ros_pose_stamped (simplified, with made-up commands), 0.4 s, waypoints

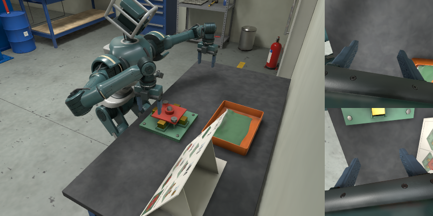R 367 -296 190, 2 2 -100, 98 20 2, 80. L 371 278 181, 2 -2 -100, 100 -10 2, 80. Base. Camera 885 -988 819, -44 68 -58, 84 54 -1
right_pose: {position: {x: 0.3667, y: -0.2961, z: 0.1904}, orientation: {x: 0.633, y: 0.774, z: 0.013, w: 0.002}}
right_gripper: {position: 0.0800}
left_pose: {position: {x: 0.3714, y: 0.2782, z: 0.1812}, orientation: {x: 0.741, y: 0.672, z: 0.002, w: 0.013}}
left_gripper: {position: 0.0801}
base: {forward: 0.0000, left: 0.0000, turn_left: 0.000}

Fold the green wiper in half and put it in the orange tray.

right_pose: {position: {x: 0.3532, y: -0.3165, z: 0.1905}, orientation: {x: 0.626, y: 0.780, z: 0.001, w: 0.002}}
left_pose: {position: {x: 0.3588, y: 0.2955, z: 0.1811}, orientation: {x: 0.746, y: 0.666, z: -0.001, w: -0.001}}
base: {forward: 0.0000, left: 0.0002, turn_left: 0.000}
